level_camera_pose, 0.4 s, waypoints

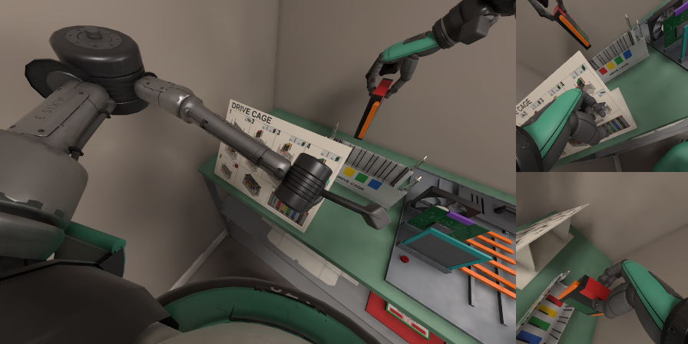R 332 223 471, 9 99 10, -78 0 63, 20, tips 15 27 124, 24 62 126, 6 63 126, -10 43 56, -22 41 51. L 125 383 218, 0 100 0, -52 0 -85, 8, tips 15 -30 124, 15 -63 125, 6 -44 75, -10 -40 66, -21 -39 59. Base. Head 17 49. Camera 562, -1 77 64, 100 1 0
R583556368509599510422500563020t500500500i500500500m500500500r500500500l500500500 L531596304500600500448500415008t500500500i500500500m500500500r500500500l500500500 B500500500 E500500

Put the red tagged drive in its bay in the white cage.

R580576366504599511424496565005t503528490i497484494m499488494r500499500l501499501 L531596304500600500448500415009t500500501l501500499 E500499
